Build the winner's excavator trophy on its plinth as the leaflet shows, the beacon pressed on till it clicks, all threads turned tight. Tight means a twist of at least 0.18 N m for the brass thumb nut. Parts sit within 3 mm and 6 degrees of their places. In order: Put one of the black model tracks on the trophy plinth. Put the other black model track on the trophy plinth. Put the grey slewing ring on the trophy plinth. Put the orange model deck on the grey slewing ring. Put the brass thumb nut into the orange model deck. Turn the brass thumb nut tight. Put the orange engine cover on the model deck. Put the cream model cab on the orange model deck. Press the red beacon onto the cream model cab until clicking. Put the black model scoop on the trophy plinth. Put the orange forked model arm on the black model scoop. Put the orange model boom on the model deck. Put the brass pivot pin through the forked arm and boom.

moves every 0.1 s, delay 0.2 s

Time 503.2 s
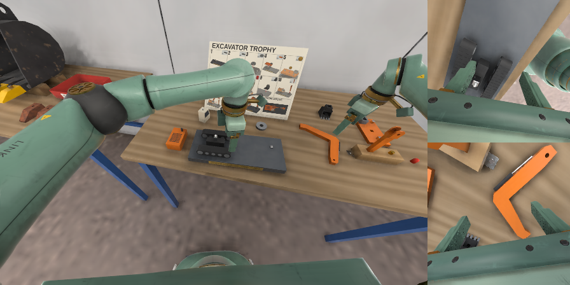C551 R631599349500600500411500453106e621549277 L514595329500600500508500400077e446540303

R508507504500522500500e495498507
R505507502500517500500e497499503
R502504501500509499500e498500501
R500501500e500500499
R499499499501500500500
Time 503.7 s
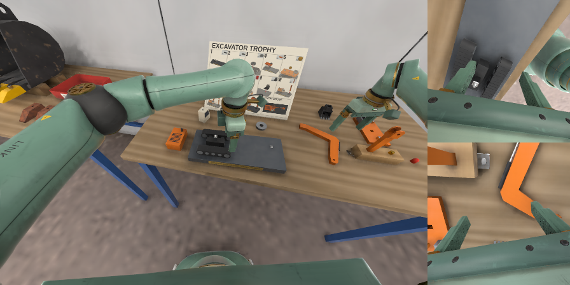C551 R636603351500600499400500494106e618549282 L514595329500600500508500400077e446540303

R500499499
R500499500500500500500
hold
hold
R500499499
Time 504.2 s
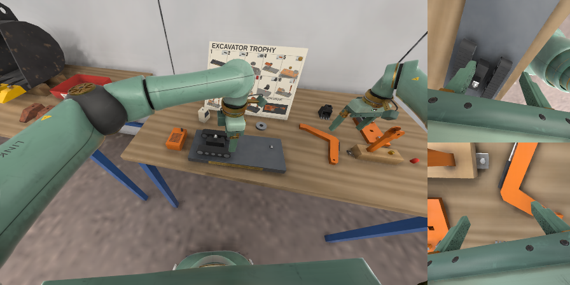C551 R636603351500600500400500495106e618549282 L514595329500600500508500400077e446540303

B501500500
B503500498
B506499496
B508499494
L500500500 B510499492
B513498491
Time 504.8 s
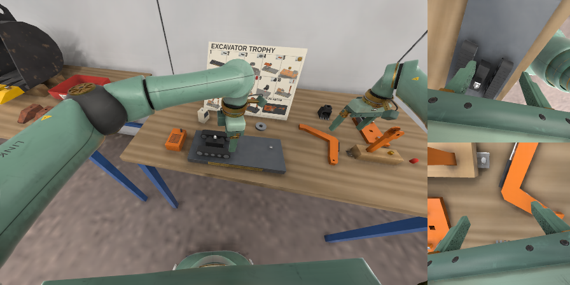C551 R636603351500600500400500495106e618549282 L514595329500600500508500400077e446540303

B515497489
B516497488
B518497487
B520497485
R500500500 B521497484
